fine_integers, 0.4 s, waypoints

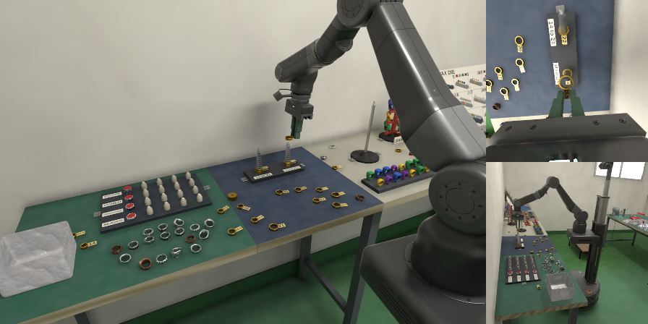R 681 55 938, -1 9 -100, 99 12 0, 13. Base. Camera -235 500 1358, 86 -23 -47, -27 -96 -3
68091,5469,93825,-20398,-23004,-886,1277,0,0,0

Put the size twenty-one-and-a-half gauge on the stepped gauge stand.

68215,5618,90739,-20487,-23020,-807,0,-1,23,0
